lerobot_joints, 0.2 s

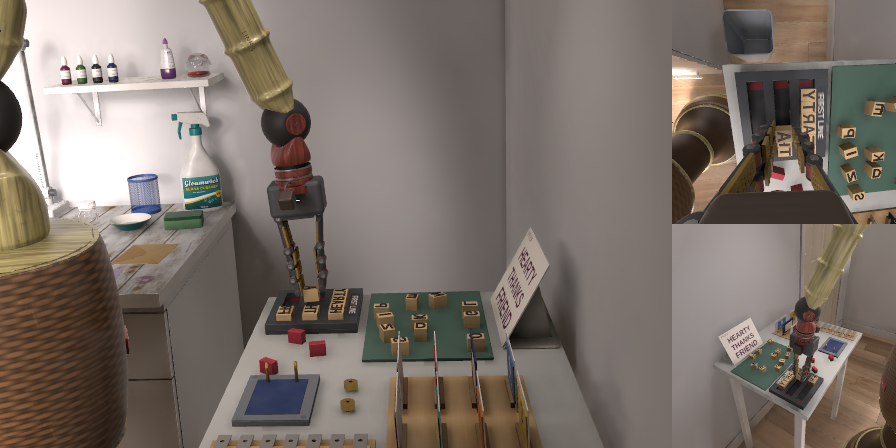R joints -6 16 39 102 -6 19 -56, 521 40 71, 7 -3 -100, 92 -39 8, 26. Torso joints 238. Base. Camera 178 -1300 550, 27 92 -27, 95 -30 -6
{"j1.pos": -5.6, "j2.pos": 16.4, "j3.pos": 39.3, "j4.pos": 101.6, "j5.pos": -6.1, "j6.pos": 18.6, "j7.pos": -55.9, "grip.pos": 19, "t1.pos": 238.1, "forward.pos": 0.0, "left.pos": 0.0, "turn_left.pos": 0.0}

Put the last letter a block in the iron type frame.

{"j1.pos": -5.6, "j2.pos": 17.9, "j3.pos": 40.0, "j4.pos": 100.8, "j5.pos": -6.5, "j6.pos": 17.3, "j7.pos": -55.4, "grip.pos": 18, "t1.pos": 238.0, "forward.pos": 0.2, "left.pos": 0.1, "turn_left.pos": 0.0}
